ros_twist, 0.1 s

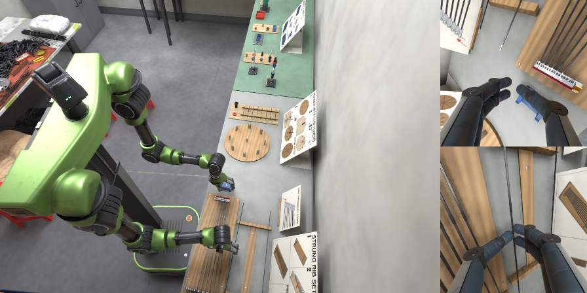R 488 -214 868, 49 -11 -87, 85 -18 50, 0, tips 0 -9 145, 12 8 147, -12 8 146. L 470 107 897, 54 -8 -84, -83 -20 -52, 8, tips 0 13 145, 12 -12 146, -12 -12 146. Base. Camera 474 -470 2178, -4 55 -83, 100 2 -3

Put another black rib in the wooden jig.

right_twist: {linear: {x: -0.238, y: 0.030, z: 0.007}, angular: {x: 0.00, y: 0.00, z: 0.00}}
right_gripper: {position: 0.000}
right_thumb: {thumb_x: 0.000, thumb_y: 0.000, thumb_z: 0.000}
right_index: {index_x: 0.000, index_y: 0.000, index_z: 0.000}
right_middle: {middle_x: 0.000, middle_y: 0.000, middle_z: 0.000}
left_twist: {linear: {x: 0.000, y: 0.000, z: 0.000}, angular: {x: 0.00, y: 0.00, z: 0.00}}
left_gripper: {position: 0.009}
left_thumb: {thumb_x: 0.000, thumb_y: 0.000, thumb_z: 0.000}
left_index: {index_x: 0.000, index_y: 0.000, index_z: 0.000}
left_middle: {middle_x: 0.000, middle_y: 0.000, middle_z: 0.000}
cmd_vel: {linear: {x: 0.000, y: 0.000}, angular: {z: 0.00}}
